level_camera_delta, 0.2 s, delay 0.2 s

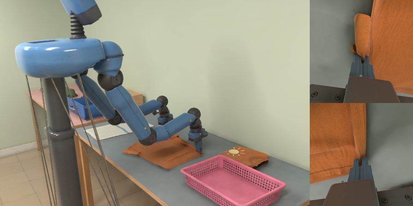R 213 731 1661, 12 99 9, 79 -15 59, 4. L 44 715 1926, 12 99 9, -79 15 -59, 4. Base. Camera 759, -2 25 97, 100 6 0

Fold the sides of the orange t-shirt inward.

R485487489512500484496 L471478478512500484502 B500500500
